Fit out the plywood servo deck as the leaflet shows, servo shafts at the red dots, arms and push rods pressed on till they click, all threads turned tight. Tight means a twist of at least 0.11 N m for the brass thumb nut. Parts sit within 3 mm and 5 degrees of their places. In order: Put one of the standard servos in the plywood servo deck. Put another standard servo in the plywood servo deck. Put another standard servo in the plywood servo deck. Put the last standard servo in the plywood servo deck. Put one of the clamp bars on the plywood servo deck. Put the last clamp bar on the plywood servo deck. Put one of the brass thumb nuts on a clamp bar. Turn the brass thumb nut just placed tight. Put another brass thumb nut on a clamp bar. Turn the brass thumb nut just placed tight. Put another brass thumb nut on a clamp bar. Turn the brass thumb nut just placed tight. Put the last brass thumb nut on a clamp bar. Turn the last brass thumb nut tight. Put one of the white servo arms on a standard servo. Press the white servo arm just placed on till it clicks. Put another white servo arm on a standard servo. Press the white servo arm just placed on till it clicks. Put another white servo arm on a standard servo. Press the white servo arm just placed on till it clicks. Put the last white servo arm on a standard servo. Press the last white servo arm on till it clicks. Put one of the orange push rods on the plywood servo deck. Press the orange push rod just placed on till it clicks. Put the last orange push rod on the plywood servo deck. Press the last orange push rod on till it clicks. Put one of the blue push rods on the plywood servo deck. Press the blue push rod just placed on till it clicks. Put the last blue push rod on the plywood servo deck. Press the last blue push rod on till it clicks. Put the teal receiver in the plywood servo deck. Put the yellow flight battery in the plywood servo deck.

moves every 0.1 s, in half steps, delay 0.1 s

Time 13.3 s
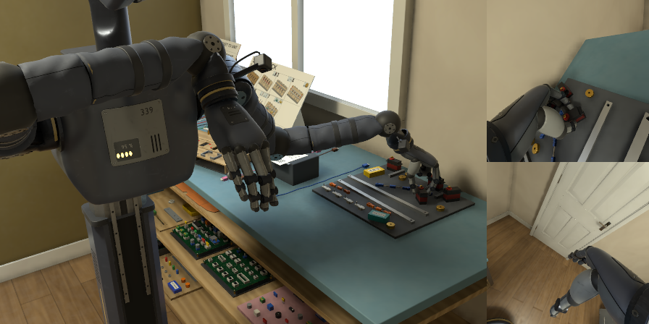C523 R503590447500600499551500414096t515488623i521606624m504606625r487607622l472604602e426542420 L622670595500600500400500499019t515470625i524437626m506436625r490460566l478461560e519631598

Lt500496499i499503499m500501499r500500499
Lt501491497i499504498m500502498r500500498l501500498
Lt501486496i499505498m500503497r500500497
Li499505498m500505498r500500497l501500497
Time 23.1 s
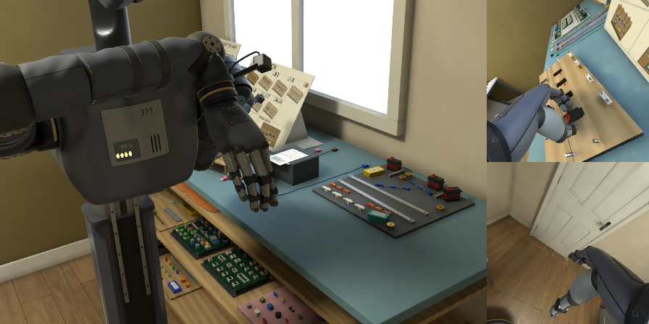C523 R503590447500600499551500414096t515488623i521606624m504606625r487607622l472604602e426542420 L483669687502600502574500433032t515476624i524427625m506431625r490460562l479461558e469636596

Lt501489498i499506499m500505499r500500497l501500497
Lr500500497l501500497
L500504500t500496500i500502500r500500497l501499498
L500498500t500499500r500500497l500500498
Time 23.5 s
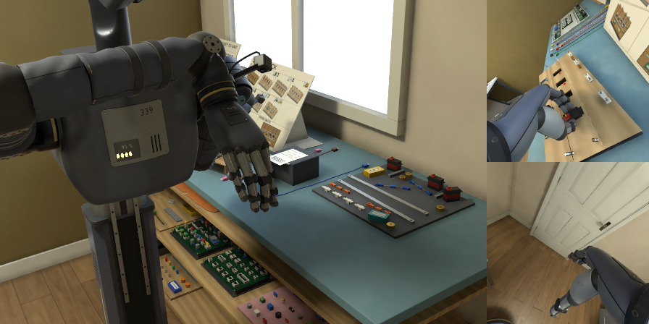C523 R503590447500600500551500414096t515488623i521606624m504606625r487607622l472604602e426542420 L484669687502600502574500433020t515469623i523432624m506435624r490460562l479461556e469636596

L499484502t500504501i501498501m500498501l500500498
L499466502t500505501i500497501r500499500l500499500
L508450498500502500500t500506501i500498500m500496501r500500503l500500502
L524444491500508500500t500505501i500499500r500500506l500500505
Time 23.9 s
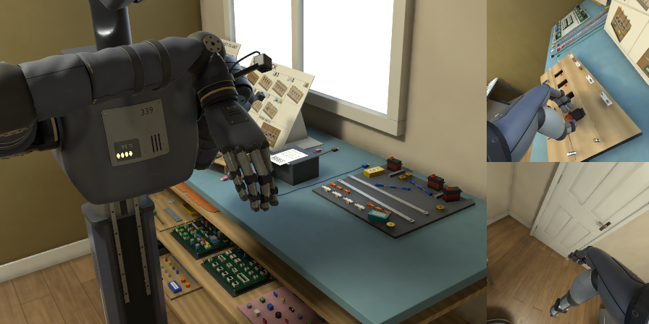C523 R504590447500600499551500414096t515488623i521606624m504606625r487607622l472604602e426542420 L484666687502600502574500433023t515471624i524431625m506434625r490459560l479460554e468635597

L548446487500514500500l500501504
L572456481500522500500m500499500r500501503
L594468475499530502500r500500501
L609478470499534502500r500500501
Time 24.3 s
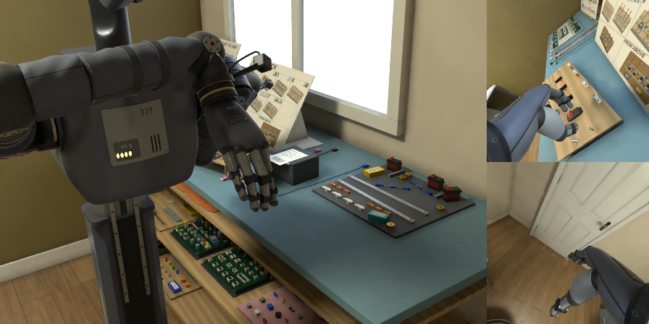C523 R503590447500600499551500414096t515488623i521606624m504606625r487607622l472604602e426542420 L493655684502600502567500426030t515476625i524430625m507431625r490460565l479461559e470634599

L616482467500536500500
L617482468500536500500
L616482470500536500500
L617482468500536500500e539492517
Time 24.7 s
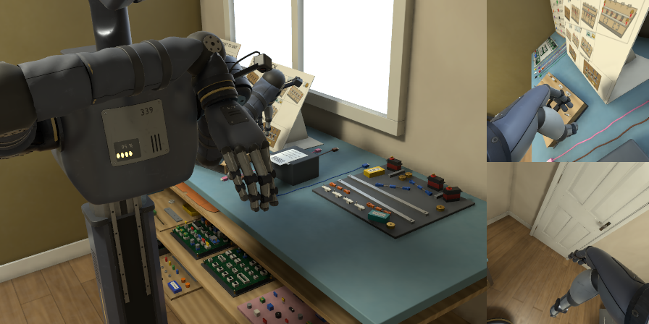C523 R503590447500600499551500414096t515488623i521606624m504606625r487607622l472604602e426542420 L517650678501600502545501411030t515476625i524430625m507431625r490460566l479461559e477635600

L616484467500536500500
L615482469500536500500
L617482468500536500500
L617482468500536500500
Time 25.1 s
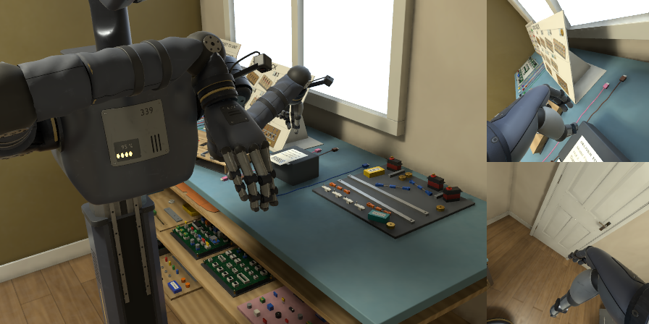C523 R503590447500600499551500414096t515488623i521606624m504606625r487607622l472604602e426542420 L542647671501600502520501402030t515476625i524430625m507431625r490460566l479461559e487633604

L616484467500536500500
L612486465500536500500
L611490460500538500500
L607498450500538500500
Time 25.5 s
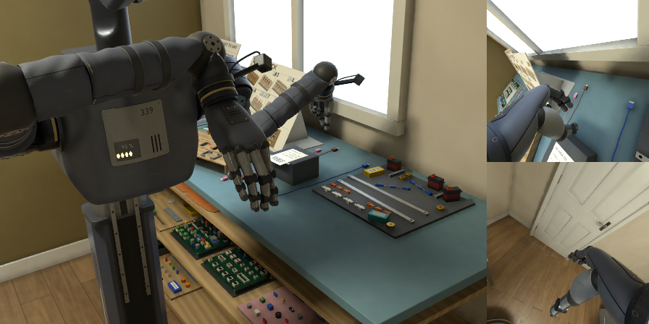C523 R504590447500600499551500414096t515488623i521606624m504606625r487607622l472604602e426542420 L567643664500600502493502400030t515476625i524430625m507431625r490460566l479461559e500630606

L602508443500536500500
L599516436498536499500e542494493
L595522432498536499500
L593524428500536500500
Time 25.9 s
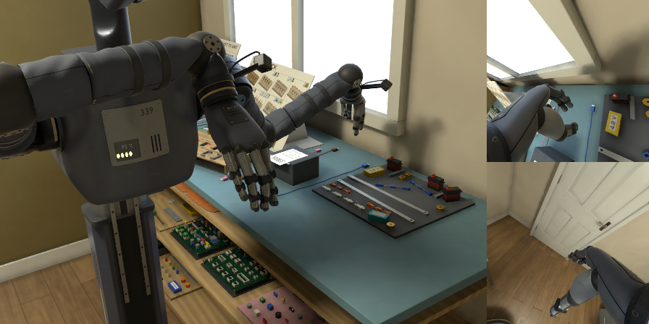C523 R504590447500600499551500414096t515488623i521606624m504606625r487607622l472604602e426542420 L590645652500600501466501406030t515476625i524430625m507431625r490460566l479461559e510628605

L594524426500536500500
L594524426498536499500
L594524426498536499500
L593524428500536500500e552484484
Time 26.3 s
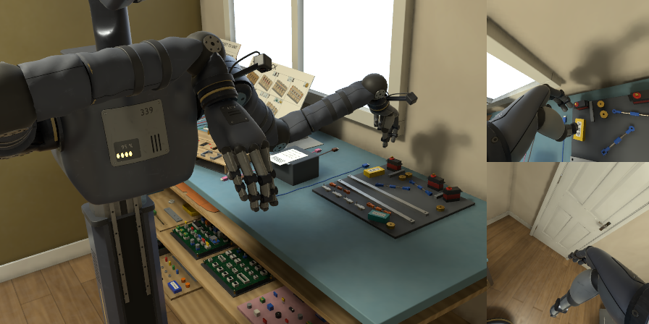C523 R503590447500600499551500414096t515488623i521606624m504606625r487607622l472604602e426542420 L610650636500600501442500418030t515476625i524430625m507431625r490460566l479461559e521627602

L589524430500534500500e552480484
L584528434498532499500
L572530443498528499500
L556530457499522497500
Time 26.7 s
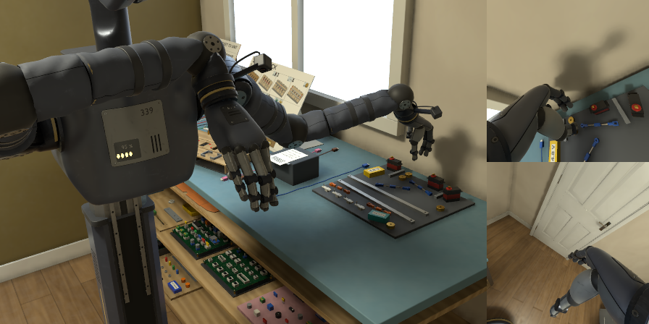C523 R503590447500600499551500414096t515488623i521606624m504606625r487607622l472604602e426542420 L630655621499600501423500436030t515476625i524430625m507431625r490460566l479461559e533623597

L535528472499514497500
L516524486
L505514496500502500500
hold
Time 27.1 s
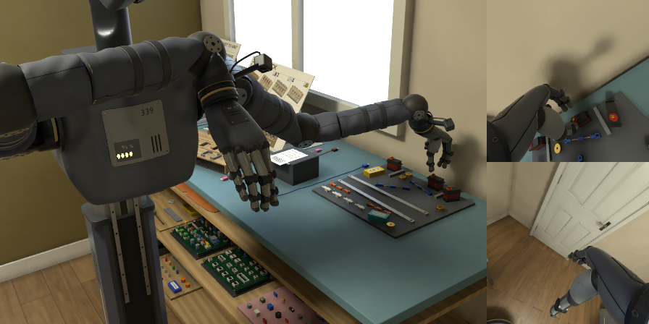C523 R504590447500600499551500414096t515488623i521606624m504606625r487607622l472604602e426542420 L639661614500600500417500445030t515476625i524430625m507431625r490460566l479461559e538622594

hold
hold
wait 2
L497506501498500499500
L498514499
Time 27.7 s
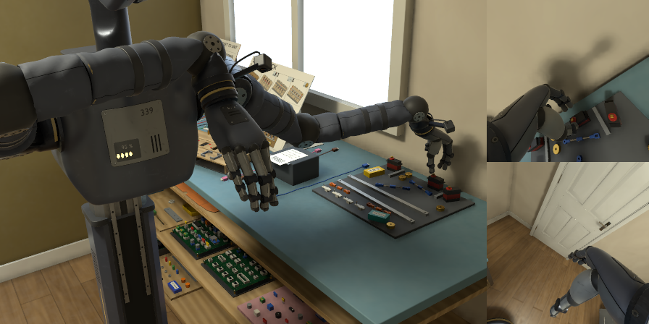C523 R503590447500600499551500414096t515488623i521606624m504606625r487607622l472604602e426542420 L639662614499600500416500445030t515476625i524430625m507431625r490460566l479461559e538622593

L498524499499502497500
L498528499
L497526501
L498520499
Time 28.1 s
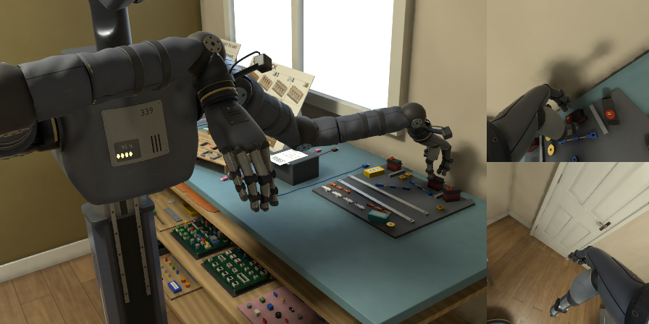C523 R504590447500600499551500414096t515488623i521606624m504606625r487607622l472604602e426542420 L638667614501600500416500446030t515476625i524430625m507431625r490460566l479461559e537623593

L498512499
L500506500
L500502500
hold
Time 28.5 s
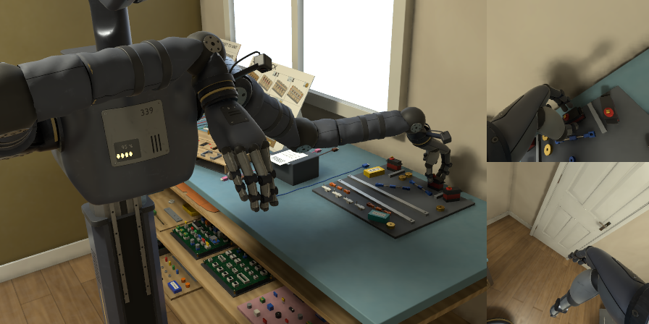C523 R503590447500600499551500414096t515488623i521606624m504606625r487607622l472604602e426542420 L638670614501600500416500446030t515476625i524430625m507431625r490460566l479461559e537624592

hold
Lt500494499i500504500m500504500
hold
Lt500494500i500504500m500504500
Li500504500m500505500
Lt500497500i500504500
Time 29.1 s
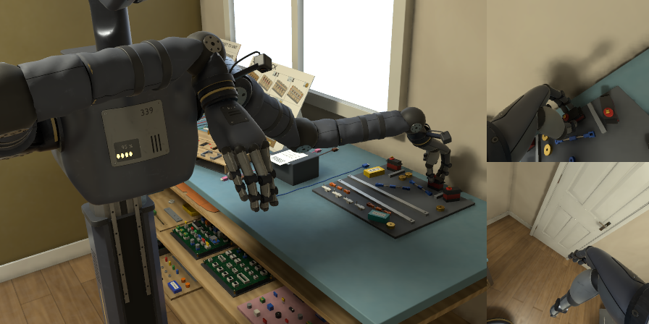C523 R504590447500600499551500414096t515488623i521606624m504606625r487607622l472604602e426542420 L638670614501600500416501446021t515471624i524434625m506434625r490460566l479461559e537624592

Lt500496500i500505500m500505500
Lt499500500i500505500m500499500
Lt500496499i500501499m500501499
Lt500491498i499502499m500503499r500500498l500500499
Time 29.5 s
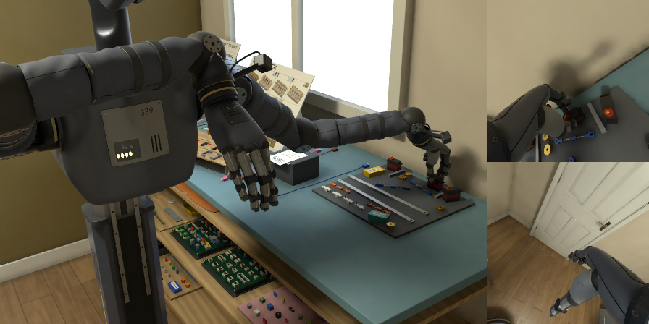C523 R503590447500600499551500414096t515488623i521606624m504606625r487607622l472604602e426542420 L638670614501600500416501446017t515470625i524437626m507437626r490460566l479461559e537624592

Lt501486496i499503498m499506498r500500497l501500497
Lt501488496i499505498
Li499506499m499507498r500500497
Lt501489497i499507499r500500497l501500498
